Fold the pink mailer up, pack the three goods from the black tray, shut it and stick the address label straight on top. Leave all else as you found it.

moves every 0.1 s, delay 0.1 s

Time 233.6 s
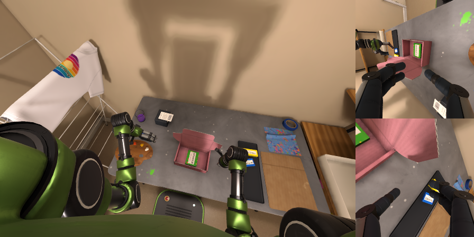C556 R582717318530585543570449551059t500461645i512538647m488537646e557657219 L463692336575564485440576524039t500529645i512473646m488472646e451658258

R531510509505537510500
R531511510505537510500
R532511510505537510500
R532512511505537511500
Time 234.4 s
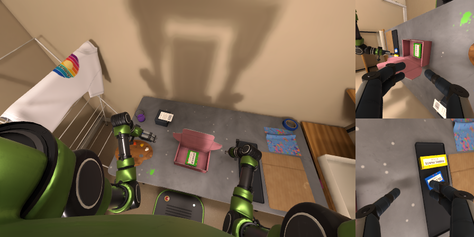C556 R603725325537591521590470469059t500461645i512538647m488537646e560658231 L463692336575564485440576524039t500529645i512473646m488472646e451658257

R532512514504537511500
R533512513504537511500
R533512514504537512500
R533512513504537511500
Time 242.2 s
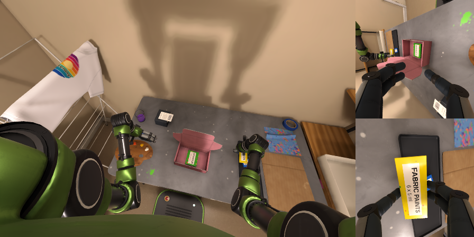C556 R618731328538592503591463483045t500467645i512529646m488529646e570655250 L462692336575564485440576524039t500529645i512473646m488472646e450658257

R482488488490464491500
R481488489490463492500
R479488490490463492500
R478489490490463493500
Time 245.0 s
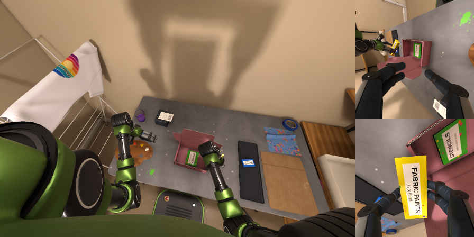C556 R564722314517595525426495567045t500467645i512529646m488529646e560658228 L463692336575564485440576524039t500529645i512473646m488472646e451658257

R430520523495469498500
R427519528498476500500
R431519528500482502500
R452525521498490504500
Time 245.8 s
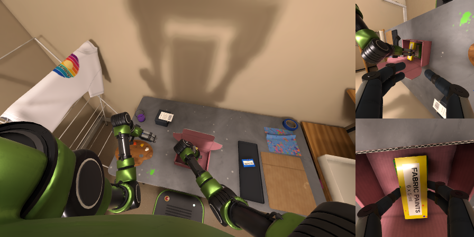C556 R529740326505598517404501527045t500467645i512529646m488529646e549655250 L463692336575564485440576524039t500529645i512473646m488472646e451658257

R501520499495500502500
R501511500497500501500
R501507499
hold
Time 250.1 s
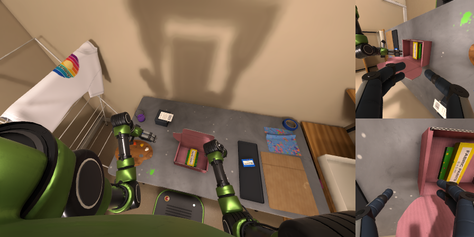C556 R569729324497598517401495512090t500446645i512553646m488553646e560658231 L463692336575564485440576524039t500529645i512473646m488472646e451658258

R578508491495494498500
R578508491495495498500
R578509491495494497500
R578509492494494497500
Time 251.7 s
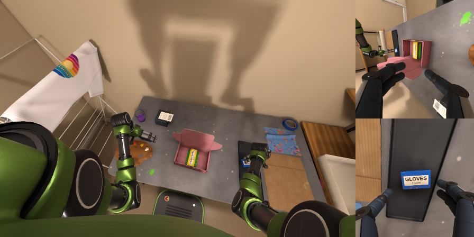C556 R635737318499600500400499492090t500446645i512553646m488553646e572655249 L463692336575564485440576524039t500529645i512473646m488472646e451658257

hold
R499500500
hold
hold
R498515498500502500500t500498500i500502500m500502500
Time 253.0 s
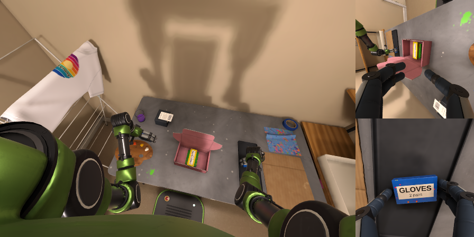C556 R634752318498600500400498495093t500444645i512554646m488554647e575654254 L462692336575564485440576524039t500529645i512473646m488472646e450658257

Rm500501500
R500500499
hold
Rt500506500i500494500m500495500
hold
Rt500506500m500495500
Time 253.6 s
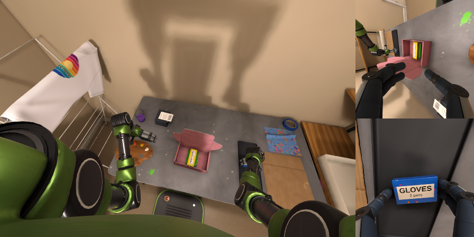C556 R634752318499600500400499495093t500444645i512554646m488554647e575654254 L463692336575564485440576524039t500529645i512473646m488472646e451658257

Rt500506500i500494500m500495500
Rt500506500i500494500m500495500
Rt500501500i500499500m500495500
Rt500504500i500497500m500498500
Rt500508500i500494500m500495500
Rt500513500i500491500m500492500
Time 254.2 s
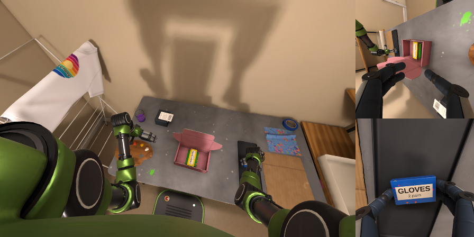C556 R634752318499600500400499495082t500449645i512548646m488548646e575654254 L463692336575564485440576524039t500529645i512473646m488472646e451658257

hold
Rt500513500i500490500m500490500
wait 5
R500498499
R500493499
R500485499
R500475500
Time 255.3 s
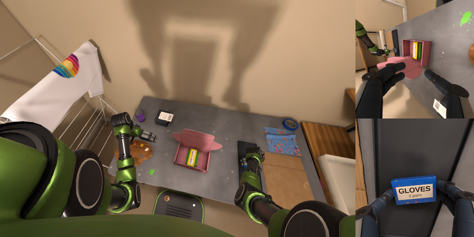C556 R634752317498600500400498495079t500452645i512548646m488548646e575654254 L462692336575564485440576524039t500529645i512473646m488472646e450658257

R499468499
R500463499
R499468499
R500480499
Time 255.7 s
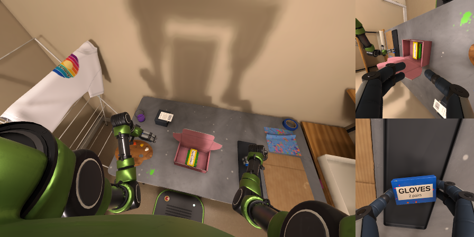C556 R634743318499600500400499495079t500452645i512548646m488548646e572655250 L462692336575564485440576524039t500529645i512473646m488472646e450658257

hold
R500498499
hold
hold
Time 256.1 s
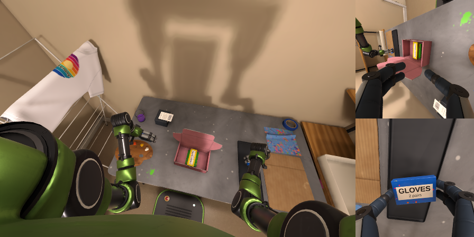C556 R634738318498600500400498495079t500452645i512548646m488548646e571656248 L463692336575564485440576524039t500529645i512473646m488472646e450658257

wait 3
R500499499
hold
hold
R474495499502503499500
R448491500505506499500
R427489501506508499500
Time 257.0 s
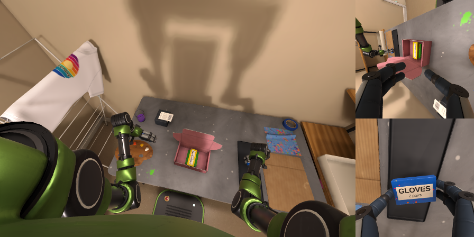C556 R633737318499600500400499495079t500452645i512548646m488548646e570656247 L462692336575564485440576524039t500529645i512473646m488472646e450658257

R423488502507508499500
R422489503506508500500
R423489504506507501500
R423489505506507502500
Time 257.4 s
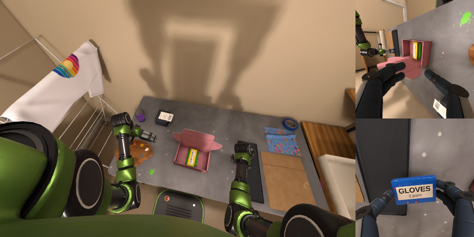C556 R611734318501600507400500503079t500452645i512548646m488548646e561658236 L463692336575564485440576524039t500529645i512473646m488472646e451658257

R423489505506506502500
R423490506505506502500
R422490506505506502500
R422492507505506502500
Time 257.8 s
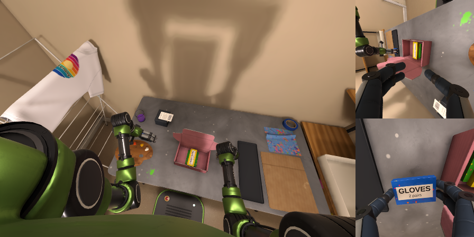C556 R582730321501599514401499512079t500452645i512548646m488548646e559658230 L463692336575564485440576524039t500529645i512473646m488472646e451658257

R422493508506507501500
R422497508505507501500
R421501508505507500500
R421507508504506498500
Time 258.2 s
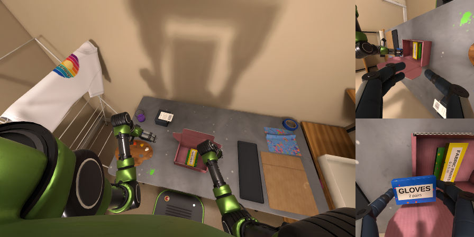C556 R556728323502598521402498520079t500452645i512548646m488548646e559658233 L463692336575564485440576524039t500529645i512473646m488472646e451658257

R426513508504506497500
R448519506500504498500
R472522503497502500500
R491521501495501502500
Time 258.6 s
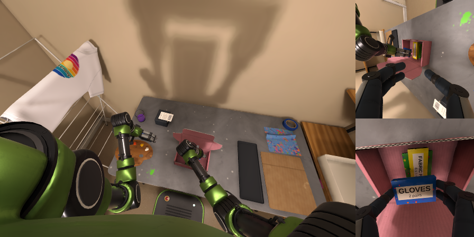C556 R532731326507597524404501527079t500452645i512548646m488548646e552657244 L463692336575564485440576524039t500529645i512473646m488472646e451658257

R499518500495500503500
R501515499496500502500
R501513499496500502500
R501510499497500501500
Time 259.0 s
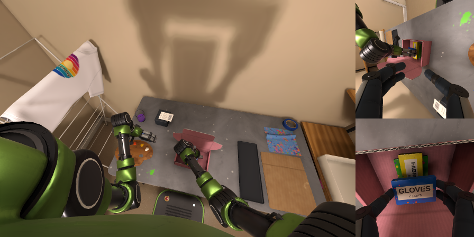C556 R530738326506598519404500527079t500452645i512548646m488548646e549655249 L463692336575564485440576524039t500529645i512473646m488472646e451658257

R500507499
R500503500
hold
hold
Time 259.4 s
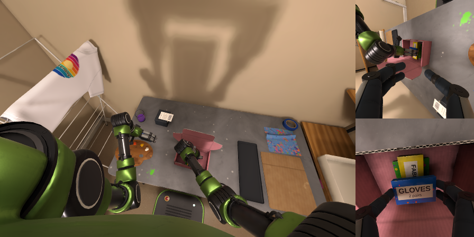C556 R530741326505599516404500528079t500452645i512548646m488548646e549655251 L463692336575564485440576524039t500529645i512473646m488472646e451658257

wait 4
R501499499
hold
hold
Rt500506500i500495500m500495500
Rt500501500i500500501m500500501
Rt500498500i500502500m500502500
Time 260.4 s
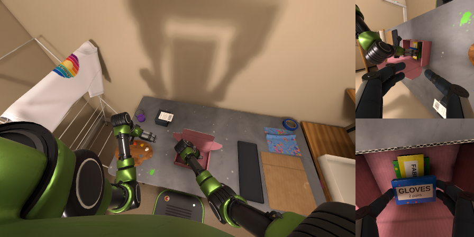C556 R530741326505599516404500527080t500451645i512548646m488548646e549655251 L463692336575564485440576524039t500529645i512473646m488472646e451658257

Rt500497500i500503500m500503500
Rt500496500i500503500m500503500
Rt500492500i500507500m500507500
hold
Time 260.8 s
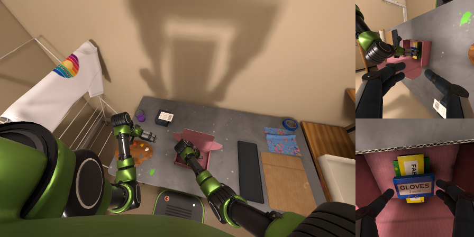C556 R530741326505599516404500527086t500448645i512551647m488551647e549655251 L463692336575564485440576524039t500529645i512473646m488472646e451658257

hold
hold
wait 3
R501495499501500500500
R501485498504500499500
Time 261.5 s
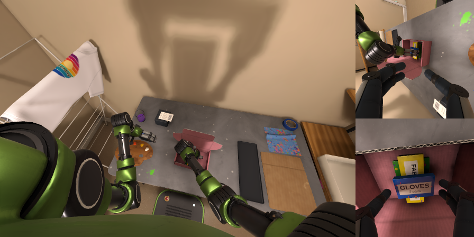C556 R530741326505599516404500527098t500442645i512557647m488557647e549655251 L463692336575564485440576524039t500529645i512473646m488472646e451658257

R500473498507500498500
R500461497510500497500
R500462497510500497500
R501475498
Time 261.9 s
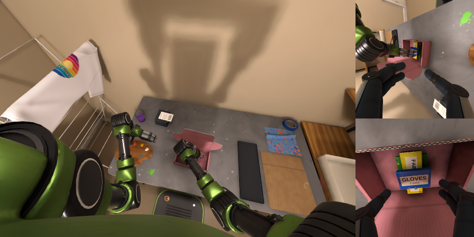C556 R530732326507597524404500527098t500442645i512557647m488557647e551656246 L463692336575564485440576524039t500529645i512473646m488472646e451658257

R500489499
hold
hold
hold
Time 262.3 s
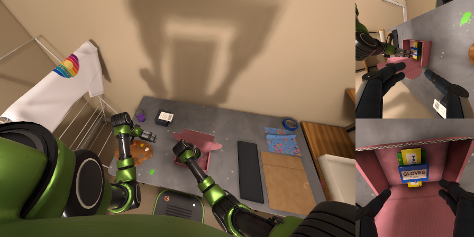C556 R530728326508596528404500527098t500442645i512557647m488557647e552657243 L463692336575564485440576524039t500529645i512473646m488472646e451658257

R502488500506508506500t500506501i500496500m500496500 L521515495498501498500
R502476501513517511500t500514501i500488500m500488500 L542532491496501496500
R503466502517523516500i500488500m500488500 L560545487495501494500
R502463501518525517500t500511500i500488500m500488500 L564548487495501494500
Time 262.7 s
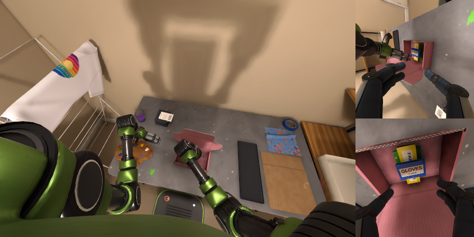C556 R530724327506594533406493535089t500447646i512553647m488553647e554657241 L468696335576562483442578523039t500529645i512473646m488472646e452658256

R502462500518525518500t500511500i500488500m500488500 L565548487495500494500
R501461500518526518500t500502499i500498500m500498500 L564548487495500494500
R500461499518525518500t500506499i500495500m500495500 L564548486495499494500
R500460499518525518500t500501500i500499500m500499500 L561546487495499495500
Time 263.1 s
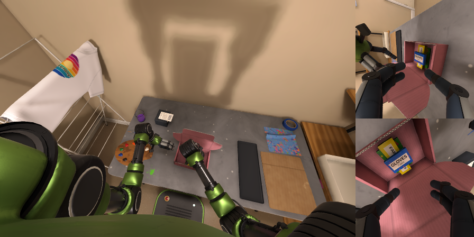C556 R530710328500584554427463558064t500460646i512540647m488540647e558658233 L492715331581554477448584517039t500529645i512473646m488472646e452658254

R501461500518525518500t500505500i500496500m500496500 L543539490497499496500
R502461502517526518500t500502500i500497500m500497500 L523530494
R503462505517526518500t500503500 L507520498500499499500
R503463508516526518500t500507499i500494499m500494499 L501512499
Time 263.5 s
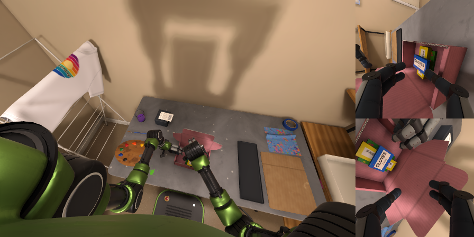C556 R530696329502571570457437565056t500464645i512537647m488537647e562658227 L506727328583550476452587514039t500529645i512473646m488472646e452658258

R504467513515527517500t500499500i500499500m500499500 L500509500
R505471519514528517500 L500508499
R508477531513528517500 L500507499t500503501
R511483539511527517500 Lt500507502
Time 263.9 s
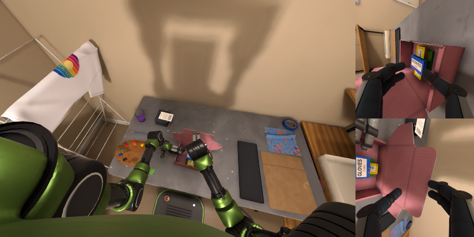C556 R532685335513560579492421561054t500464645i512535646m488535647e563658227 L506730328583550477452587514033t500523644i512473646m488472646e453658259

R510490531507519512500 Lt500510502
R506496517504511506500 Lt500512503
Lt500514503
Lt500516503
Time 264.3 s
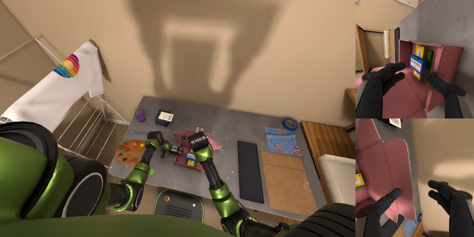C556 R535682344523555580515417553055t500463645i512535647m488535647e559658233 L506731328583550477451586514031t500521644i512473646m488472646e453658259

R500499499 Lt500517503
Lt500518503
Lt500520503
Lt500521503
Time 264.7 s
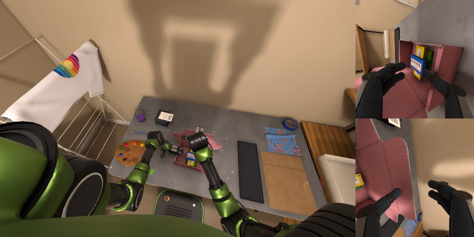C556 R535682344523555580515416553055t500463645i512535647m488535647e559658233 L506730328583551477451586514033t500522644i512473646m488472646e453658259

R500500501 L501504499t500522503
Lt500523503
Lt500523502
Lt500524502
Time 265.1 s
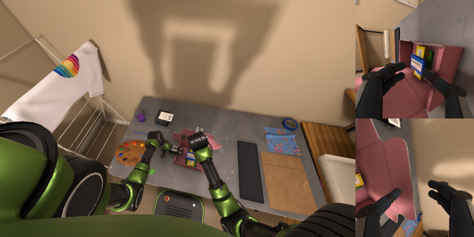C556 R535682345523555580515416553055t500463645i512535647m488535647e559658234 L506730328583551477451586514035t500524645i512473646m488472646e453658259

Lt500524502
Lt500525502
hold
Lt500526501
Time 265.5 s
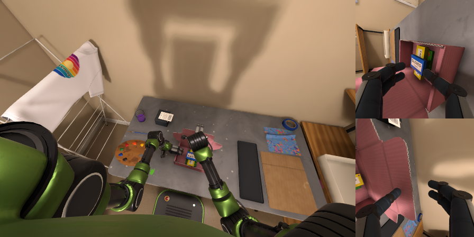C556 R535682345523555580515416553055t500463645i512535647m488535647e559658234 L506730329583551477451586514036t500526645i512473646m488472646e453658260

hold
Lt500526501
Lt500526501
R499502501 Lt500527501
R499516501
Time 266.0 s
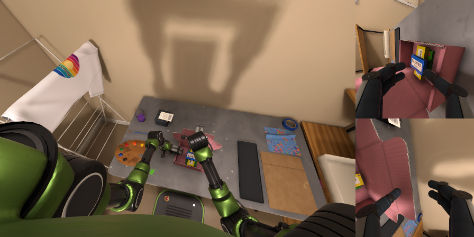C556 R535682345523555580515416553055t500463645i512535647m488535647e559658234 L506730329583551477451586514037t500527645i512473646m488472646e452658260

R499532500499499501500
R500533500 Lt500528500
hold
R500507500500500500500
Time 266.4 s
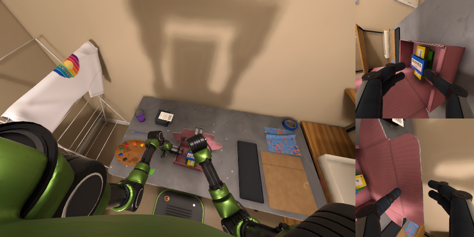C556 R534689345522556580515417553055t500463645i512535647m488535647e559658232 L506730329583551477451586514038t500527645i512473646m488472646e452658260

Lt500528500
hold
hold
Lt500528500
hold
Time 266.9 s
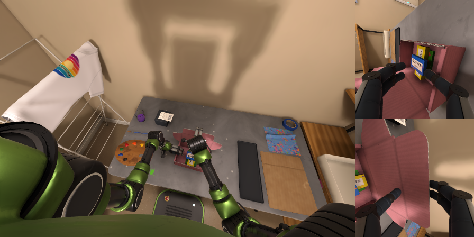C556 R534691345522555580515417553055t500463645i512535647m488535647e560658232 L506730329583551477451586514039t500528645i512473646m488472646e452658260

R500500502 Lt500529500
hold
R499501502
R499501502
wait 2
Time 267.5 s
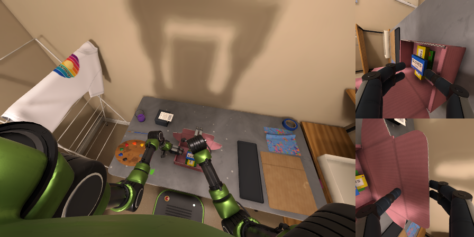C556 R534691345522556580515417553055t500463645i512535647m488535647e559658232 L506730329583551477451586514039t500528645i512473646m488472646e452658260

Lt500529501
R500501501505500498500t500507500i500492500m500492500
R500504501516500495500t500512500i500488500m500488500
R499506499525500492500t500512500i500488500m500488500
R498505495529500492500t500512500i500488500m500488500
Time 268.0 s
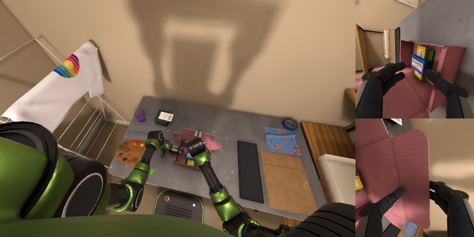C556 R535692345524547585513412545040t500471645i512527647m488528647e560658230 L506729329583551477451586514039t500529646i512473646m488472646e452658260

R496503492528500493500t500512500
R496503490526499493500t500503499i500498499m500498499
R496504490525499493500t500505497i500496498m500496498 Lt500528500
R496504490524499493500t500508496i500494497m500494497
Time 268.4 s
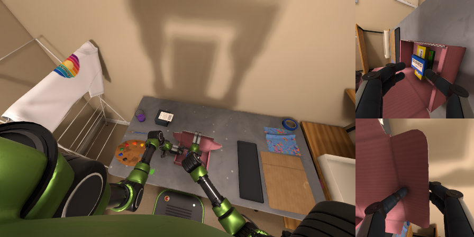C556 R534692343528519594505402518031t500475647i512523648m488523648e566657223 L506729329583551477451586514040t500529646i512473646m488472646e452658260

R496505491523499494500
R496506491522500494500t500511497i500493498m500493498
R496508491522500494500t500510498
R496509491521500494500
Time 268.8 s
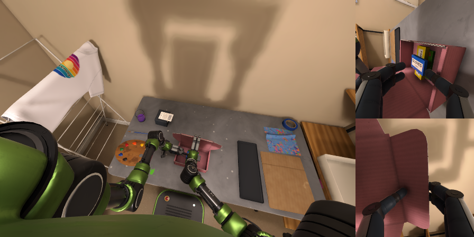C556 R533694339528489595497401489027t500477644i512521646m488521646e569657221 L506729329583551477451586514040t500529646i512473646m488472646e452658260

R496510492520499494500 Lt500527500
R497512493518499495500
R497511495514499496500
R498508497509500498500t500506499i500493499m500493499
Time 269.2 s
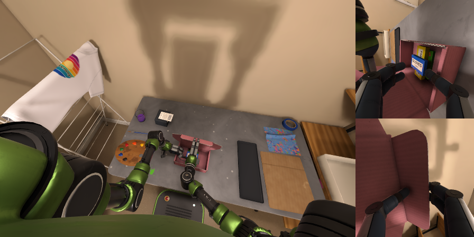C556 R532696336526466590491406467022t500482643i512521646m488521646e567657224 L506729329583551477451586514040t500530646i512473646m488472646e452658260

R499504500504500499500
Rm500493498
R500501502t500504499i500493498m500493498
Rt500505499
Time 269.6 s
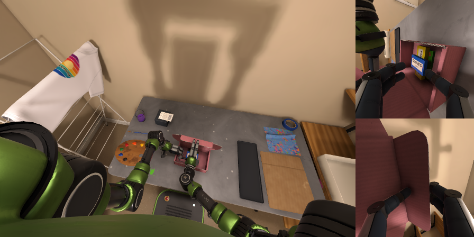C556 R531697335525461589490408462017t500484643i512518646m488518646e566658226 L506729329583551477451586514040t500529646i512473646m488472646e452658260

Rm500494499 Lt500526500
hold
R500503502t500503499i500496499m500496499
R500511501t500501500i500499500m500499500
R499520499499500500500t500499500i500501500m500501500
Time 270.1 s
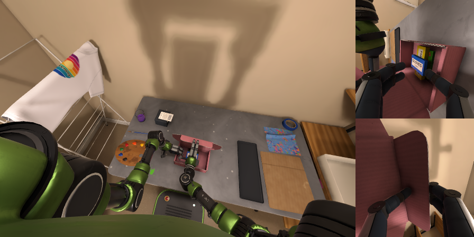C556 R531697335525461589490408462015t500485644i512517645m488517646e566658226 L506729329583551477451586514040t500529646i512473646m488472646e452658260

R499525498494500501500t500496500i500502500m500502500
R499526497488500503500t500495500i500501499m500501499
R499525497483501504500t500497500i500499499m500499499
R499525497481500505500
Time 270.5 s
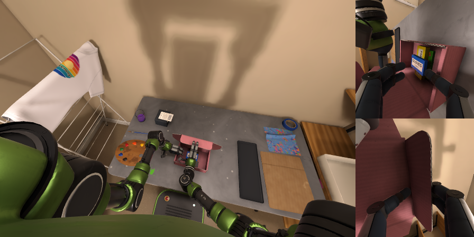C556 R531704334525466590491406467024t500483643i512524646m488524647e565658227 L506729329583551477451586514040t500529646i512473646m488472646e452658260

R500523499480500505500i500495499m500495499
R501520501481500505500i500494498m500494498
R501514503486500504500i500493498m500493498 Lt500525500
R500506502493500502500i500492498m500492498
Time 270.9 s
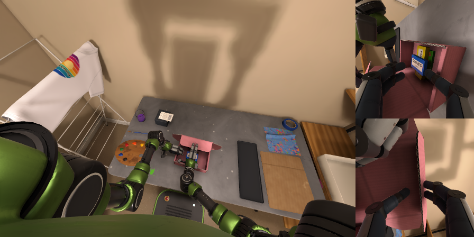C556 R531711333527487595496401488026t500482643i512525646m488525647e567657225 L506729329583551477451586514040t500529646i512473646m488472646e452658260

R499495499501500500500i500492498m500492498
R499484497507500498500i500492498
R499475497511500497500i500493499m500493498
R499471496514500496500i500495499
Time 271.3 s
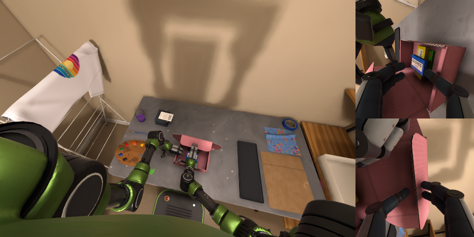C556 R531711333527490596497401490022t500482643i512520645m488520645e568657224 L506730329583551477451586514039t500529645i512473646m488472646e452658260

R498468492515500496500m500497499
R496469488514500496500i500499499
R497478489510500497500i500501500m500501500 Lt500526500
R498489494i500504501m500504501
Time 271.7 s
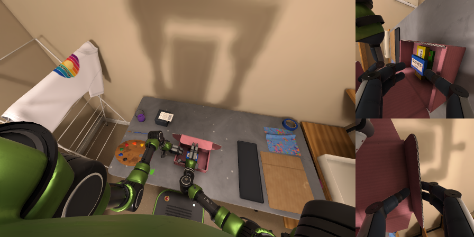C556 R530700330526474593493404474018t500482643i512516644m488516644e570657223 L506730329583551477451586514039t500529645i512473646m488472646e452658260

Rt500498501
Rt500496502i500504502m500504502
Ri500504502m500503502
Ri500502501 Lt500522500
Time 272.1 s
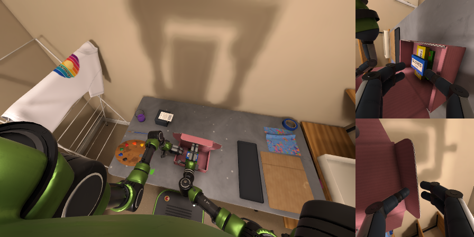C556 R530697328525469592492405470024t500479645i512520646m488521646e571657222 L506730329583551477451586514039t500529645i512473646m488472646e452658260

R502500497495496495500m500500501 L499505499t500501501i500504501m500504501
R507500490489490487500 L499500499t500497500
R511500484483485478500m500499500 L499491499t500497500i500504500m500505500
R514499482481482474500 L500480499i500501499m500502499
